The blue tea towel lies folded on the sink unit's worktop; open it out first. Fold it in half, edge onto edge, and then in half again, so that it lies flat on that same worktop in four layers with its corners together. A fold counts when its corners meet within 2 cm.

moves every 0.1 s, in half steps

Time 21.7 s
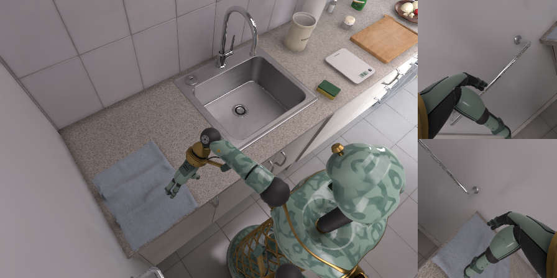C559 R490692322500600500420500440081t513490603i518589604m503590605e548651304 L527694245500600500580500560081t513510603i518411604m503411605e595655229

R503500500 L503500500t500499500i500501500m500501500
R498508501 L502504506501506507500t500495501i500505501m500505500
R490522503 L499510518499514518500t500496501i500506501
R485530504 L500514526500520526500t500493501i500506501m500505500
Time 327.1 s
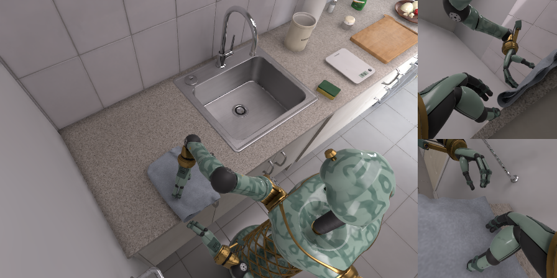C559 R487735337500600500456500410070t512498605i518580605m503581605e519669318 L498733300431550552540587471026t512480605i518442605m503442605e570729225

hold
R504502499
R504508499
R504510499
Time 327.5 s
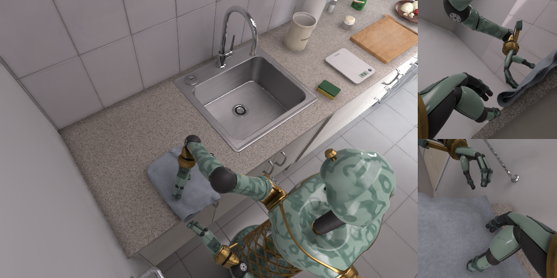C559 R487736337500600500456500410070t512498605i518580605m503581605e519670318 L498733300430550552540587471026t512480605i518442605m503442605e570729225

R503508500
Rt501500500
hold
hold
hold
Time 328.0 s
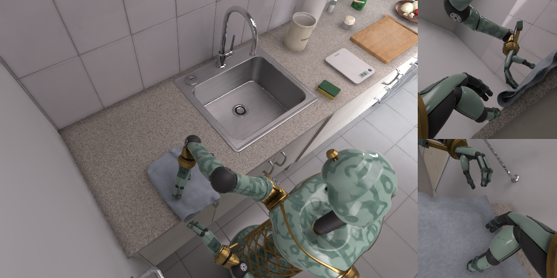C559 R487736337500600500456499410070t512498605i518580605m503581605e519670318 L498733299430550552540587471026t512480605i518442605m503442605e569729225

Le494488499
R503504500i500501501 Le489472499
Rt502501500 Le486464501
Rm501500501 L495500506501502502500e486468508
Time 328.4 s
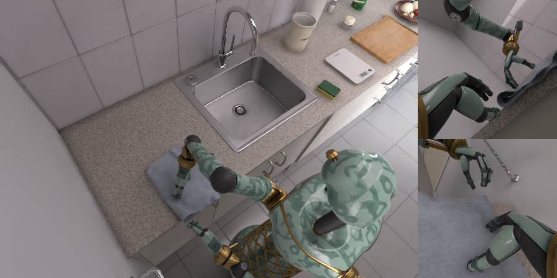C559 R487736337500600499456499410070t512498605i518581606m503581605e519670318 L498733300430550552540587471026t512480605i518442605m503442605e568724225

L486498518500506503500
Ri500500499 L480496526501508504500
L478498527502508503500
Rm500499501 L480498526
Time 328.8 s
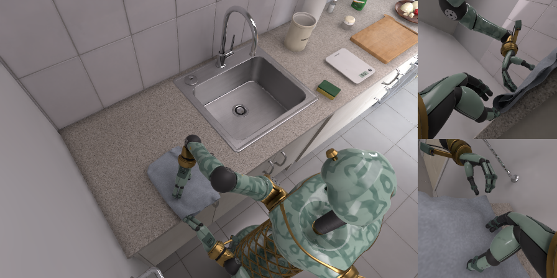C559 R487736337500600499456499410070t513498604i518581605m504581605e519670318 L493733305432548556537588469026t512480605i518442605m503442605e565725231

L483496524
R504504499 L486496518
L491496515
R503502498 L493494511
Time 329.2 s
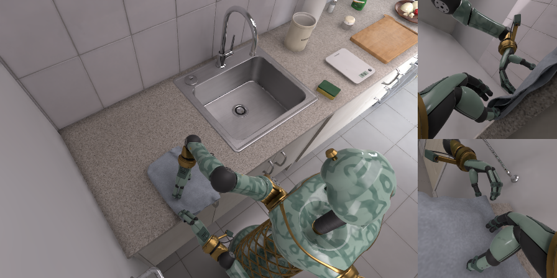C559 R487736337500600499456499410070t513498604i518581605m504581606e519670318 L489733309432548556537588469026t512480605i518442605m503442605e563725237

L495494509
R504504499 L496496511
Rm499500500 L497498510
Rt500501500 L497498510
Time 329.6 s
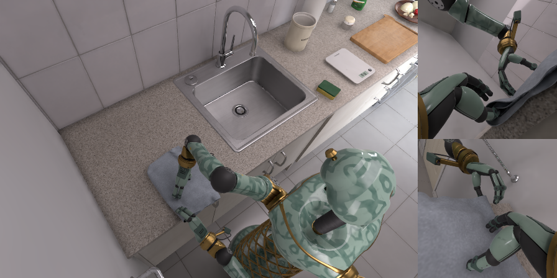C559 R487736337500600499456499410070t513498604i518581605m503580606e519670318 L487732311432548556537588469026t512480605i518442605m503442605e562725240

L497498512
Rm500501500 L498498514
L498498514
L499498511
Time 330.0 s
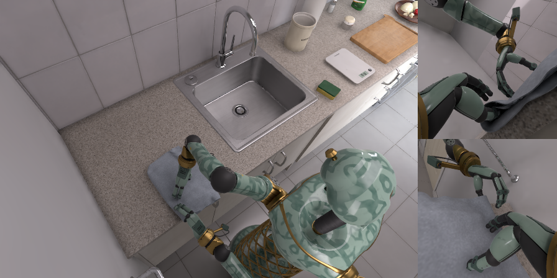C559 R487736337500600499456499410070t513498604i518581605m503581605e519670318 L486732314432548556536588469026t512480605i518442605m503442605e561725244

hold
R502504499
Rt499500500
hold
R503506500 L507500502501502502500
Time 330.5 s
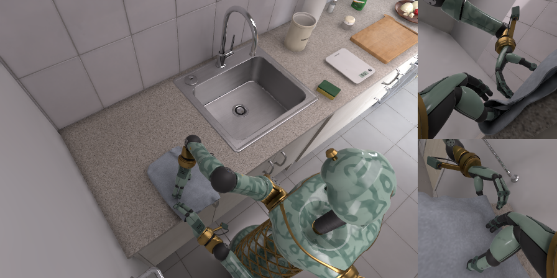C559 R487736337500600499456499410070t513498604i518581605m503581605e519670318 L485732315432548556537588469026t512480605i518442605m503442605e561725245

L512500509501504502500
L517498512
L518498514500504500500
Rt500500501 L518500514501504502500
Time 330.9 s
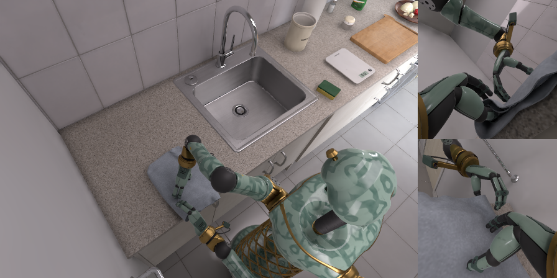C559 R487736337500600499456499410070t513498604i518581605m503581605e519670318 L488732317433547558535588469026t512480605i518442605m503442605e561726245

Rm501500501 L518500514501504502500
L518500514501506502500
L520500512
R503504500 L520500512500504500500
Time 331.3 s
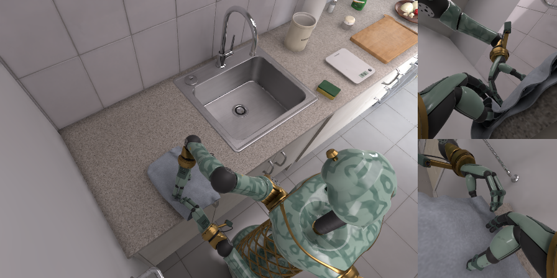C559 R487736337500600500456499410070t513498605i518581605m504580605e519670318 L491732320435546561533589469025t512480605i518442605m503442605e562726245

L517498512500504500500
L515498513501504502500
Rt499500499 L517498512501504502500
Rm500501500 L515498509
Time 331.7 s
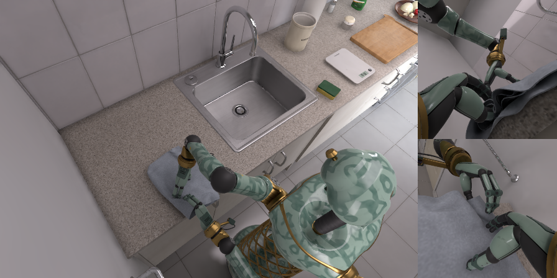C559 R487736337500600499456499410070t513498605i518581605m504580606e519670318 L494732323437545563532589468025t512480605i518442605m503442605e562727245

R504504499t499499499 L510498503500502500500t501500499
L506498501
hold
Lt501500500
Rm499500500
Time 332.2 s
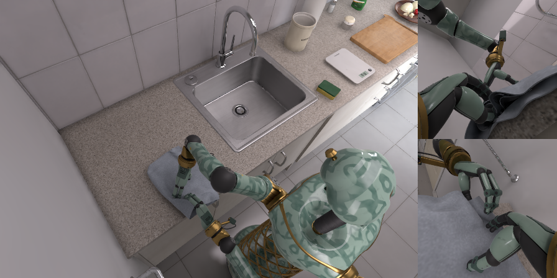C559 R487736337500600499456499410071t513498604i518581605m504581605e519670318 L494732324437545563532589468025t513479604i518442605m503442605e562727245

L497500492500498500500
L488500484499494498500
L485498481499492498500
L484498479499492498500
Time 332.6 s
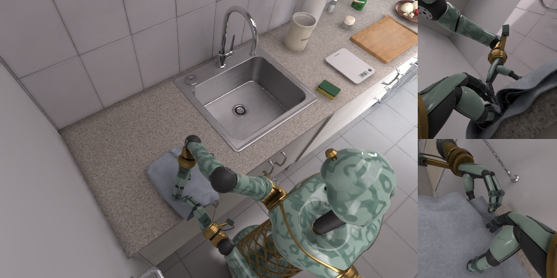C559 R487736337500600499456499410071t512498604i518581605m503580605e519670318 L491732321435546561534589468025t513479604i518442605m503442605e562726245

R503504500 L484498479499494498500e501504502
Rt500501500 L485498481500494500500
Ri500499500m500501501 L485498481500494500500
Rm501501501 L485498481499494498500
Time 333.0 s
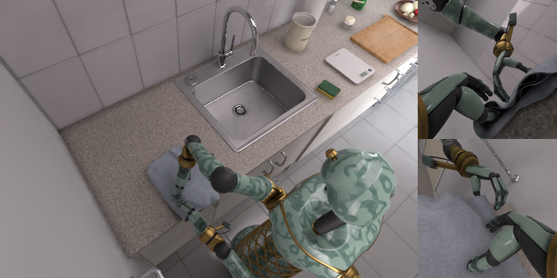C559 R487736337500600499456499410070t512498604i518581605m503581605e519670318 L487732316433547558536588470025t513479604i518442605m503442605e562726245

L486500478
L488500474t499500500
L499498473
L515500473
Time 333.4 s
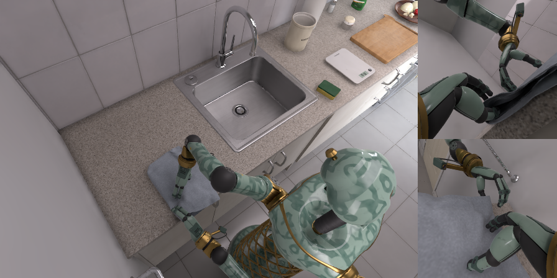C559 R487736337500600499456499410070t513498604i518580605m504581605e519670318 L484732311433548556537588470025t513479604i518442605m503442605e562725243

L525500473
L529500475t499500501e511516469
L527500479
L526498482
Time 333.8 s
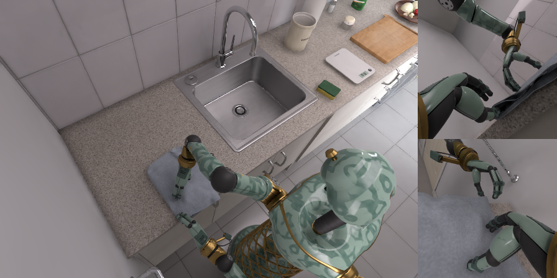C559 R487736337500600499456499410070t513498604i518580605m504581605e519670318 L488732306432547556537588470025t513480605i518442605m503442605e564727235

Rt500500501m500500501 L526498485
L525498486
L515498491
L508498497
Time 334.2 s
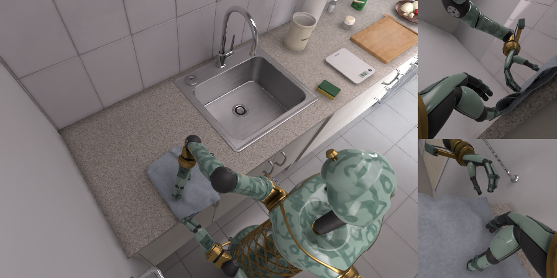C559 R487736337500600499456499410069t512498605i518580605m503580606e519670318 L493732302432547556537588470025t512480605i518442605m503442605e566726230

Rm500501500
hold
L507500502
L525500513501506502500
Rt500500499m500501500 L545498526502512503500
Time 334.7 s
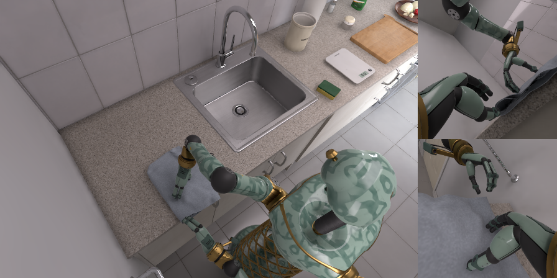C559 R487736337500600499456499410069t512498605i518580605m503580605e519670318 L495732304433547558536588469025t512480605i518442605m503442605e566726229

L552498531502512503500
R503504500 L550500532501512502500
L547500532501512502500
Rt501499500 L543498530502512503500e502512503
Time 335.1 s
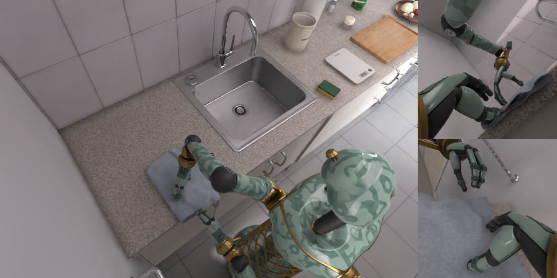C559 R487736337500600499456499410070t513498604i518580605m503581605e519670318 L505732311438545564531589468025t512480605i518442605m503442605e567726228

L529500518e502512503
L512500506e501506502
hold
R504506499
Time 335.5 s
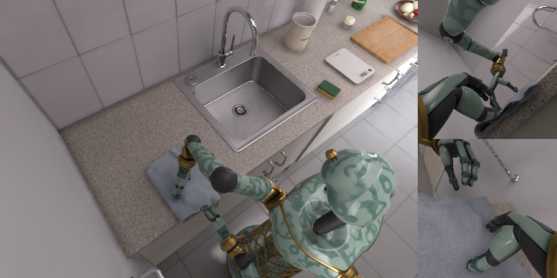C559 R487736337500600499456499410070t513498604i518580605m503581605e519670318 L508732313440544566530590467025t512480605i518442605m503442605e567728228

hold
R503504500i500501500
hold
L503500500
L501500502
hold
Rt500501500 L503500500
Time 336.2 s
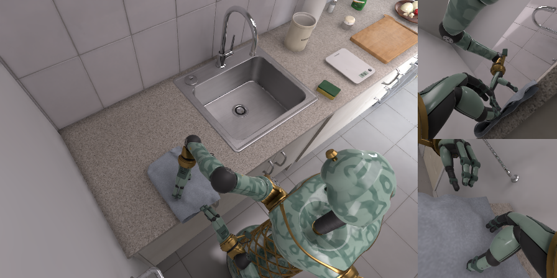C559 R487736337500600499456499410070t513498604i518581605m503581605e519670318 L508732313440544566530590467025t512480605i518442605m503442605e567728229

hold
Ri500500501
Rm501500501 L511502504501502502500
Rt500500501 L525506513502508503500
Ri500499500 L538508519504512505500
